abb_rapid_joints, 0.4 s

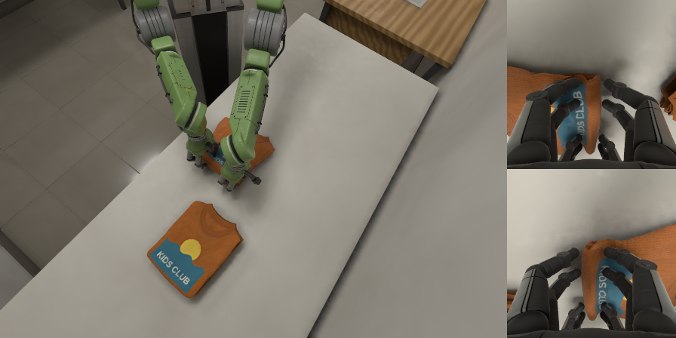R joints -6 -22 47 67 147 108 25, 438 -151 831, 4 4 -100, -59 81 0, 35, tips 18 -25 147, 18 26 147, -18 25 146, -18 -25 146. L joints -29 37 13 27 154 94 -54, 546 -73 831, -4 -3 -100, 58 -81 0, 34, tips 19 25 146, 18 -25 146, -18 -26 146, -18 25 146. Torso joints 815. Base. Camera 810 -150 1622, -33 18 -93, 30 95 8
T_ROB_R: MoveAbsJ [-6.3,-22.2,47.3,66.8,147.0,108.2,25.4], vmax, fine, tool0;
T_ROB_R: g_MoveTo 35.3;
T_ROB_R: Set_thumb [18.1,-25.4,146.7];
T_ROB_R: Set_index [18.4,26.0,146.7];
T_ROB_R: Set_middle [-18.4,25.1,146.5];
T_ROB_R: Set_ring [-18.4,-25.4,146.5];
T_ROB_L: MoveAbsJ [-29.0,36.6,13.2,27.4,154.5,93.7,-53.9], vmax, fine, tool0;
T_ROB_L: g_MoveTo 34.4;
T_ROB_L: Set_thumb [18.7,25.3,146.4];
T_ROB_L: Set_index [18.4,-25.0,146.3];
T_ROB_L: Set_middle [-18.4,-25.6,146.3];
T_ROB_L: Set_ring [-18.4,25.4,146.5];
Set_torso [815.3];
Set_base [0.0,0.0,0.0];

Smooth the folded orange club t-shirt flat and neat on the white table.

T_ROB_R: MoveAbsJ [-6.4,-23.5,50.1,68.2,145.0,112.2,23.5], vmax, fine, tool0;
T_ROB_R: g_MoveTo 35.0;
T_ROB_R: Set_thumb [18.1,-25.7,146.7];
T_ROB_R: Set_index [18.4,25.2,146.7];
T_ROB_R: Set_middle [-18.4,24.9,146.5];
T_ROB_R: Set_ring [-18.4,-25.3,146.5];
T_ROB_L: MoveAbsJ [-29.1,32.8,18.8,30.1,152.0,99.5,-56.1], vmax, fine, tool0;
T_ROB_L: g_MoveTo 34.5;
T_ROB_L: Set_thumb [18.8,25.1,146.4];
T_ROB_L: Set_index [18.4,-25.8,146.7];
T_ROB_L: Set_middle [-18.4,-25.1,146.1];
T_ROB_L: Set_ring [-18.4,25.2,146.5];
Set_base [0.0,0.1,0.0];
